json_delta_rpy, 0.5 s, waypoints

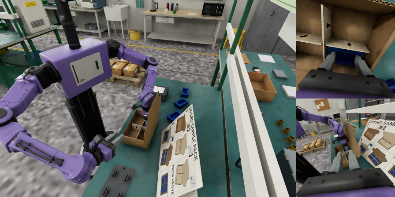R 549 -180 255, -12 96 -26, 99 13 0, 22. L 494 127 42, 12 4 -99, -34 94 0, 59. Base. Camera 916 -433 820, -48 61 -63, 79 61 0

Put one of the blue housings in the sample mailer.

{"right": {"position": {"x": -0.4, "y": -0.1, "z": 0.4}}, "left": {"position": {"x": -0.5, "y": -0.3, "z": -8.1}, "rotation": {"roll": -0.4, "pitch": 0.0, "yaw": 0.5}, "grip": 0.45}, "base": {"forward": -0.1, "left": 0.0, "turn_left": 0.0}}
